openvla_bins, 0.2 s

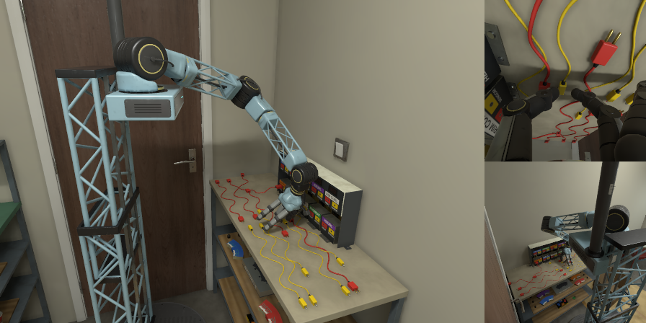R 196 260 1365, -19 76 62, -88 15 -45, 21, tips 0 -23 176, 30 125 157, 0 21 178, -30 125 156. Base. Camera 737, 2 -94 -34

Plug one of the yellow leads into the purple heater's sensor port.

128 132 129 128 128 128 34 128 128 128 128 128 128 128 128 128 128 128 128 128 128 128
